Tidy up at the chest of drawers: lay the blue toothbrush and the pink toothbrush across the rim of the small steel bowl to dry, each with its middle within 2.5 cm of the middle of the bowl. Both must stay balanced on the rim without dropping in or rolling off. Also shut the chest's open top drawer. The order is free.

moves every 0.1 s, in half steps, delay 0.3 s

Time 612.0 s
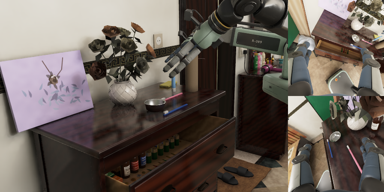C514 R536545604439548436449538577126t500425646i512574647m488574647e591519626 L525525461444563554548471583126t500575645i512426647m488426647e581496437

R500498500 L500498500
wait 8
L500504500t500499500i500501500m500501500
L499530506498496498500t500488500i500512500m500512500
L501560514497492497500i500512500m500512500
L502596526495488495500t500489500i500511500m500511500
L501620533494486493500t500493499i500511499m500511499
L502638536492484494500t500494500i500511500m500511500
L504644538492482494500t500494500i500511500m500511500
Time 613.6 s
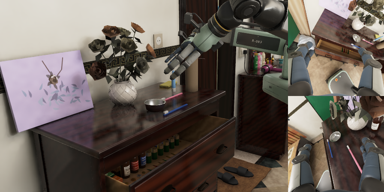C514 R536545604440548436449538577126t500425646i512574647m488574647e591519626 L525530462444564552546471584110t500564646i512437647m488437647e582501440

L506648538492482492500t500494500i500512500m500512500
L506648538492482492500t500493500i500512500m500512500
L506648536492484492500t500492500i500512500m500512500
L506646538492484494500t500491500i500512500m500512500
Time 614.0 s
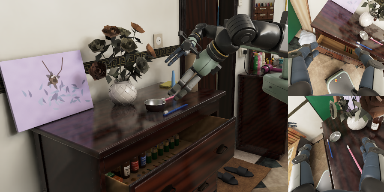C514 R536545604440548436449538577126t500425646i512574647m488574647e591519626 L526551467442568545538473589091t500557646i512449647m488449647e585517448

L508646537492484494500t500491500i500511500m500511500
L508646537492482494500t500491500i500505500m500505500
L511646539492482494500t500491500i500504500m500504500
L513646540492482494500t500489500
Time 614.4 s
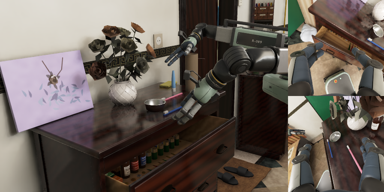C514 R536545604440548436449538577126t500425646i512574647m488574647e591519626 L526572472441571539530474592070t500549646i512462647m488462647e586529455

L518646543493482495500t500497499i500504499m500504499
L522644544493482495500t500488498i500512498m500512498
L529642547493482497500t500496500i500502500m500502500
L533638548493482497500t500486498i500508499m500508499
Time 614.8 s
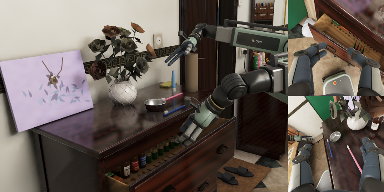C514 R536545604440548436449538577126t500425646i512574647m488574647e591519626 L528598479440575529519478596051t500536646i512468647m488468647e589550466

L536630551494482499500t500501501i500495501m500495501
L533614554494484501500
L515586556496488501500i500494501m500494501
L495556552498492500500
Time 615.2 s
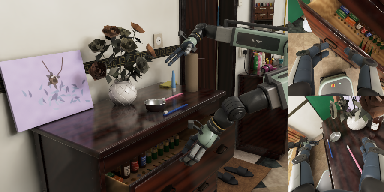C514 R536545604440548436449538577126t500425646i512574647m488574647e591519626 L532620486439577520509481598034t500527644i512475646m488475646e593566475

L476530546
L464512541
L461504537
L459498536
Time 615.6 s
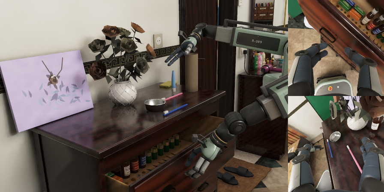C514 R536545604440548436449538577126t500425646i512574647m488574647e591519626 L534633493437577515503483599044t500531646i512470647m488470647e595574482

L455498539
L444496543t500506501
L429496549t500512503
L420496553t500517504
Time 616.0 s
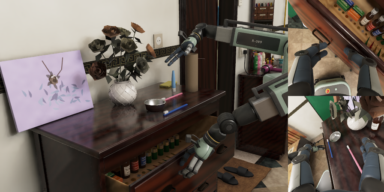C514 R536545604439548436449538577126t500425646i512574647m488574647e591519626 L530635500438577514502483599037t500524644i512470647m488470647e588576488

R496502501 L420496555500496502500t500519505
L422496554t500521505
L427496551t500523505
L435496547t500524505
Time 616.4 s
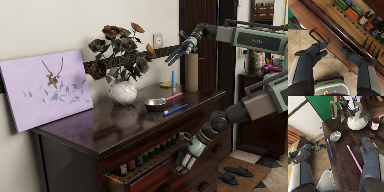C514 R536545604439548436449538577126t500425646i512574647m488574647e591519626 L522635506438577515503484599034t500520642i512470647m488470647e580577494

L444498541t500525504
R496500501 L451498536t500526503
L463498527t500527503
Lt500528503
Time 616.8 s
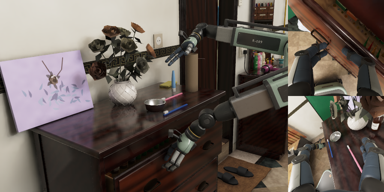C514 R536545604439548436449538577126t500425646i512574647m488574647e591520626 L514635512438577514503484599037t500524644i512470647m488470647e574577498

Lt500529502
L482498512t500530502
Lt500531502
Lt500532502
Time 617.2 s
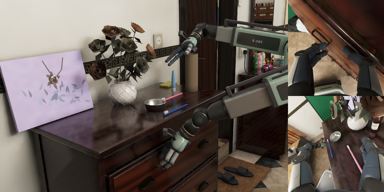C514 R536545604439548436449538577126t500425646i512574647m488574647e591520626 L510635515438577514502484599039t500525644i512470647m488470647e570578501

R498502500502500500500t500505500i500494500m500494500 L484496512t500533502
R497506495507496496500t500512500i500488500m500488500 L493494506
R498512484516494490500i500489500m500489500 L505490495t500534502
R498520474526488486500t500510499i500490499m500490499 L524486480
R500526465533486482500t500507500i500489500m500489500 L542480466t500532500
R501530461539484481500t500506500i500489500m500489500 L557478454t500525499
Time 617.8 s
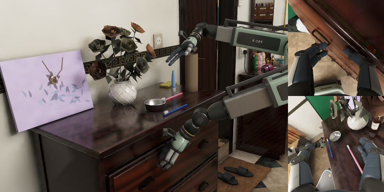C514 R536546603441551437448536578111t500435646i512563647m488563647e590519625 L511634514438577514502484599042t500529645i512470647m488470647e571577501

R503532456540484479500t500506500i500488500m500488500 L567476444t500513498
R504534452540482479500t500506500i500489498m500489498 L570478439t500486500
R505534448540482479500t500507500i500489494m500489494 L567478440t500476501
R504538446540482479500t500508500i500488488m500488488 L557482450t500477500
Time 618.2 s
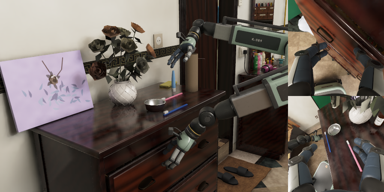C514 R537551598451567444445527579090t500443646i512551647m488551647e586515617 L518631509437577514502483599071t500558645i512470647m488470647e578574496

R504540444540482477500t500509499i500488486m500488486 L543486462
R505544441540480477500t500509495i500489490m500489490 L527490475t500494499
R505546441540480477500t500509491i500490494m500490494
R505550441540480477500t500510488i500490498m500490498
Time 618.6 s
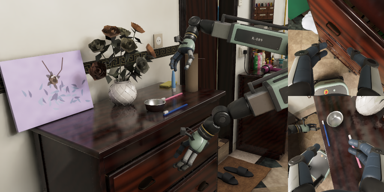C514 R538557590465583456440517578065t500452646i512535636m488535636e580512605 L527629501437577514502483599047t500534646i512470647m488470647e588571489

R505552439539480475500t500512488i500494499m500494499
R505552441537480475500t500510492i500495500m500495500
R505554441537480475500t500508496i500497500m500497500
R504554446536480476500t500506499
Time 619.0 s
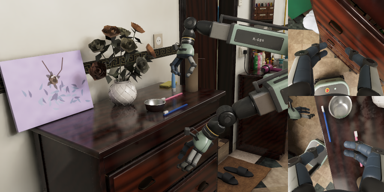C514 R539565581480594472433508574040t500466634i512523630m488523630e574513591 L529628499437577514502483599045t500532645i512470647m488470647e590571487

R505556450534482478500t500505500
R503558460527486482500t500505500
R504558470519490485500t500507498i500497499m500497499
R502546483t500501500i500499500m500499500
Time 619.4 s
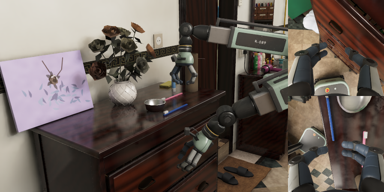C514 R540574573495599490427504568029t500474630i512521630m488521630e567517576 L529628499437577514501483599045t500532645i512470647m488470647e590571487

R500528492505496495500t500504498i500495498m500495498
Rt500500501i500501501m500501501
hold
Rt500499501
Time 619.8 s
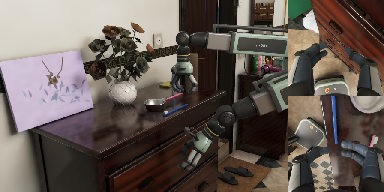C514 R540582570502600498424503565023t500479629i512519630m488519630e564523569 L529628499437577514502483599045t500532645i512470647m488470647e590571487

Ri500501500m500501500
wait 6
R500522500
R500546500
R500564500
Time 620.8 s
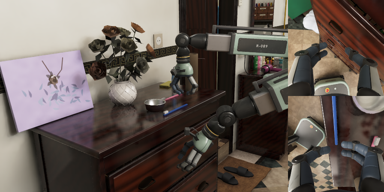C514 R540583570502600498424503564023t500479629i512520630m488520630e564524569 L529628499437577514501483599045t500532645i512470647m488470647e590571487

R500566498
R500556498
R500544498
R500528500
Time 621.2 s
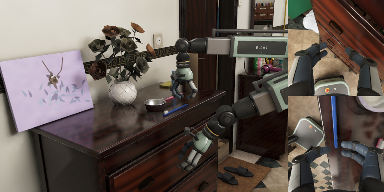C514 R540591570503600498424503564023t500479629i512520630m488520630e564530569 L529628499437577514502483599045t500532645i512470647m488470647e590571487

hold
hold
hold
Rt500505500i500496500m500496500
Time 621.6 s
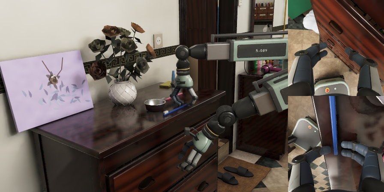C514 R540596570502600498424503564023t500479629i512520630m488520630e564535569 L529628499437577514502483599045t500532645i512470647m488470647e590571487

hold
Rt500505500i500496500m500496500
Rt500503500i500496501m500496501
Rt500503500i500496501m500496501
Ri500496501m500496501
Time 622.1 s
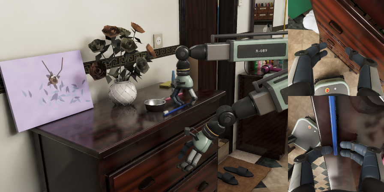C514 R540596570502600498424503564015t500484629i512516630m488516630e564535569 L529628499437577514502483599045t500532645i512470647m488470647e590571487

Rt500503500i500495500m500495500
Rt500503500i500495500m500495500
Rt500499500i500495500m500495500
Rt500502498i500499499m500499499
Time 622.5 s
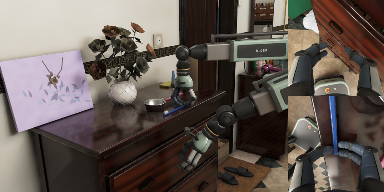C514 R540596570502600498424503564008t500486630i512512631m488512631e564535569 L529628499437577514502483599045t500532645i512470647m488470647e590571487

Rt500507495i500496497m500496497
Rt500512492i500493495m500493495
Rt500512493i500492495m500492495
Ri500491495m500491495
hold
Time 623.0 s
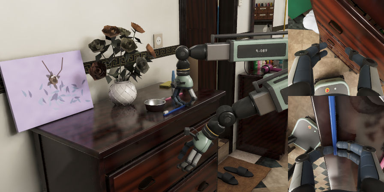C514 R540596570502600498424503564005t500487628i512510630m488510630e564535569 L529628499437577514502483599045t500532645i512470647m488470647e590571487

hold
R500492500i500490495
R500484500
R500474500
R500466500
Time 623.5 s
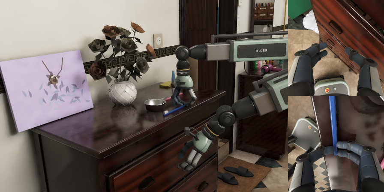C514 R540596570502600498424503564004t500488628i512510630m488510630e564535569 L529628499437577514502483599045t500532645i512470647m488470647e590571487

R498454498
R492442500502500502500
R478428501503502503500
R462422504506504507500
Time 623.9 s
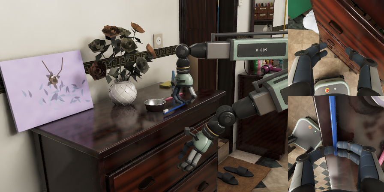C514 R540593570502600498424503564004t500488629i512510630m488510630e564531569 L529628499437577514502483599045t500532645i512470647m488470647e590571487

R438420506508506510500
R420424508511508514500
R412440508514510515500
R416458509516510517500
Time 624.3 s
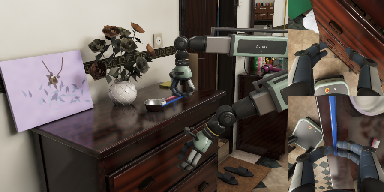C514 R537582570500600500424500565004t500488629i512510630m488510630e560522568 L529628499437577514502483599045t500532645i512470647m488470647e590571487

R432480507513510513500
R452498505510508510500
R472508502
R488510501503502503500
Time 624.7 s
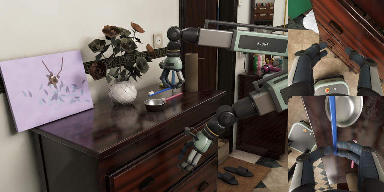C514 R523573572493599507428490569004t500488629i512510630m488510630e552516566 L529628499437577514501483599045t500532645i512470647m488470647e590571487

hold
R500502500500500502500
hold
hold
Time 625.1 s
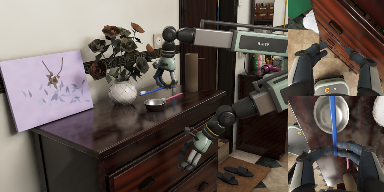C514 R519574572490599511430485570004t500488629i512510630m488510630e550518565 L529628499437577514502483599045t500532645i512470647m488470647e590571487

hold
R490518510
R482536518
R480550521
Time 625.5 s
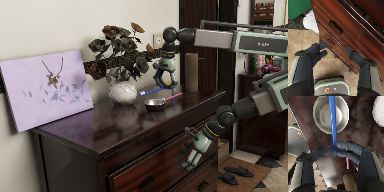C514 R519575572489599511430485570004t500488629i512510630m488510630e550518565 L529628499437577514501483599045t500532645i512470647m488470647e590571487

R485554514
R492546508
R497538503
hold
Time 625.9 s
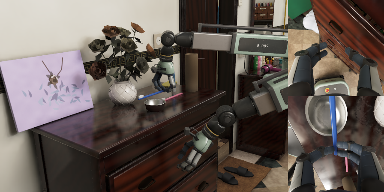C514 R516580575489599511430485570004t500488629i512510630m488510630e548521566 L529628499437577514502483599045t500532645i512470647m488470647e590571487

R500512500
hold
hold
hold
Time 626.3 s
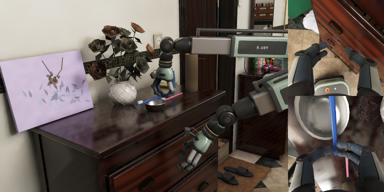C514 R515586575489599511430485570004t500488629i512510630m488510630e547527567 L529628499437577514502483599045t500532645i512470647m488470647e590571487

R500498500t500506497i500494497m500495498
R500496500t500499500i500499500m500499500
R500490500t500498500i500502500m500502500
R502484498t500496500i500505500m500504500
R507470494t500491501i500511500m500510500
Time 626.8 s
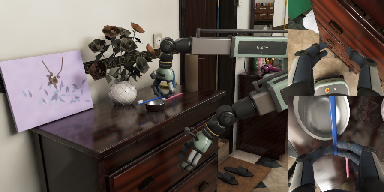C514 R516586575489599511430485570005t500488629i512510630m488510630e547527567 L529628499437577514502483599045t500532645i512470647m488470647e590571487

R516456488t500492500i500509500m500509500
R530440487t500495500
R541434493500498500500t500499500i500502500
R550444513498496500500m500501500
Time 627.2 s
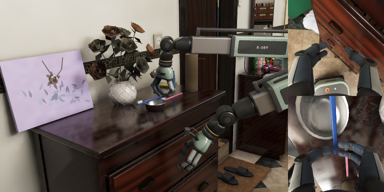C514 R516584575489599511430485570017t500481629i512516630m488516630e548524567 L529628499437577514501483599045t500532645i512470647m488470647e590571487

R550460540496494499500
R544476576493492495500
R536488607492492492500
R530500626489492488500
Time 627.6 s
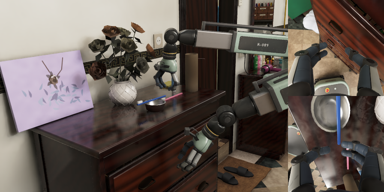C514 R522575575489599510430485569024t500479629i512520630m488520630e555517568 L529628499437577514502483599045t500532645i512470647m488470647e590571487

R528512633489494486500
R527524629488494484500
R526534617490494484500
R519542592491496488500
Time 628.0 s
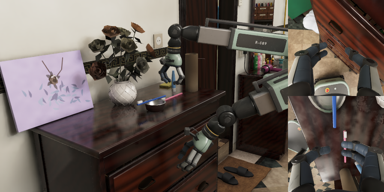C514 R528573590492600505426491567024t500479629i512520630m488520630e557516585 L529628499437577514502483599045t500532645i512470647m488470647e590571487

R512544565494496491500
R506536536497498495500
hold
R501510504
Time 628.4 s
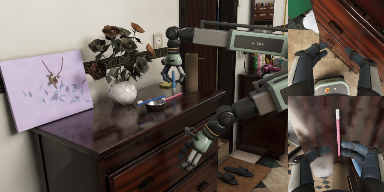C514 R531577606499600500424500565024t500479629i512520630m488520630e555519598 L529628499437577514502483599045t500532645i512470647m488470647e590571487

hold
R500500500
hold
hold
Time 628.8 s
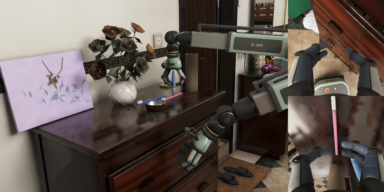C514 R532582611502600498424503565024t500479629i512520630m488520630e554523603 L529628499437577514502483599045t500532645i512470647m488470647e590571487

R500524500
R500548498
R500566498
R500568498
R500558500
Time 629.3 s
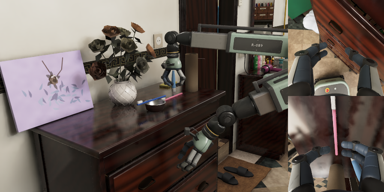C514 R532584611502600498424503565024t500479629i512520630m488520630e554526603 L529628499437577514502483599045t500532645i512470647m488470647e590571487

R502546500
hold
hold
R500504498
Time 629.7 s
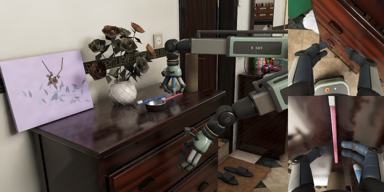C514 R532594611502600498424503565024t500479629i512520630m488520630e554534603 L529628499437577514501483599045t500532645i512470647m488470647e590571487

hold
hold
Rt500505500i500496501m500496501
hold
Rt500505500i500496501m500496501
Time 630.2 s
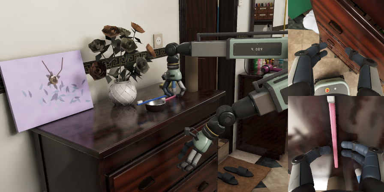C514 R532596611502600498424502565024t500479629i512520630m488520630e554535603 L529628499437577514502483599045t500532645i512470647m488470647e590571487

Rt500503500i500495500m500495500
Rt500503500i500495500m500495500
Rt500503500i500495500m500495500
Rt500503500i500495500m500495500
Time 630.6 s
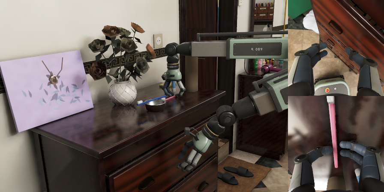C514 R532596611502600499424502565014t500484630i512515630m488516630e554535603 L529628499437577514502483599045t500532645i512470647m488470647e590571487

Rt500503500i500496500m500496500
Rt500499499i500500501m500500501
Rt500504497i500497498m500498498
Rt500508494i500494496m500494496
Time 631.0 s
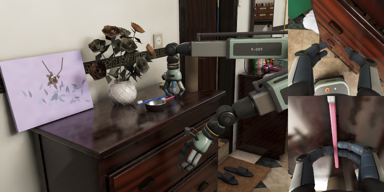C514 R532596611502600498424502565007t500486630i512511630m488511630e554535603 L529628499437577514502483599045t500532645i512470647m488470647e590571487

Rt500512493i500491495m500491495
Rt500510494
Rt500511494i500491496m500491496
hold
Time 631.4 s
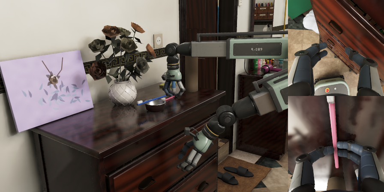C514 R532597611502600498424502565005t500488628i512510629m488510629e554535603 L529628499437577514502483599045t500532645i512470647m488470647e590571487

Ri500490495
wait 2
R500492500
R500484500
R500474500
R500466500
R499452494
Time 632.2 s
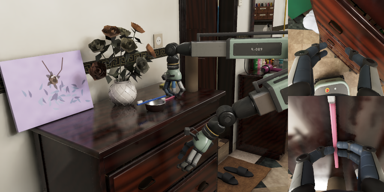C514 R532596611502600498424502565004t500488629i512510630m488510630e554534603 L529628499437577514502483599045t500532645i512470647m488470647e590571487

R497440486500500502500
R489432461503502505500
R484434436506504507500
R475440405507504511500
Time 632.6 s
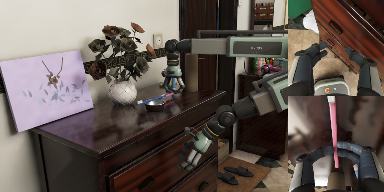C514 R532590610502600498424502565004t500488629i512510630m488510630e554529602 L529628499437577514502483599045t500532645i512470647m488470647e590571487

R468448384507506513500
R464456369507506513500
R463462363508506510500
R463470361508506510500
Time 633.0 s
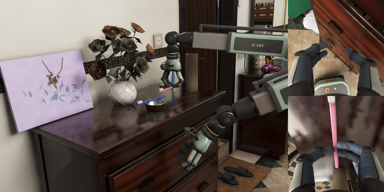C514 R528580598497600502425497566004t500488629i512510630m488510630e554522591 L529628499437577514501483599045t500532645i512470647m488470647e590571487

R461476361508506508500
R462480367508506506500
R462482375507506505500
R469490398
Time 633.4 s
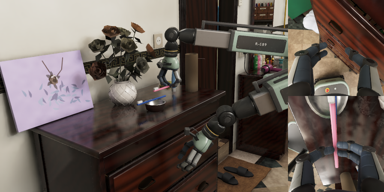C514 R522575577491599507428489568004t500488629i512510630m488510630e552518571 L529628499437577514501483599045t500532645i512470647m488470647e590571488

R475500424505504503500
R486506454
R493506477t500510494i500490494m500490494
hold
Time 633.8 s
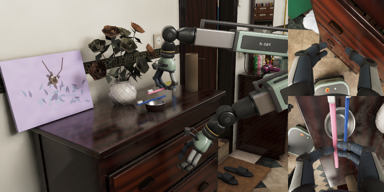C514 R517573560490599510430485570004t500488629i512510630m488510630e548517555 L529628499437577514501483599045t500532645i512470647m488470647e590571488

hold
R500500500
R500500500
hold
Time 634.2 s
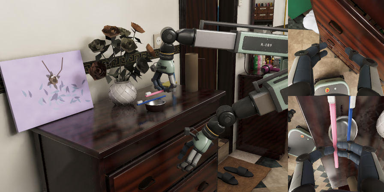C514 R516575558489599511430484570004t500488629i512509630m488510630e547517552 L529628499437577514501483599045t500532645i512470647m488470647e590571487

hold
R490518508
R484538518500502500500
R482552518
R487554515
R494546508
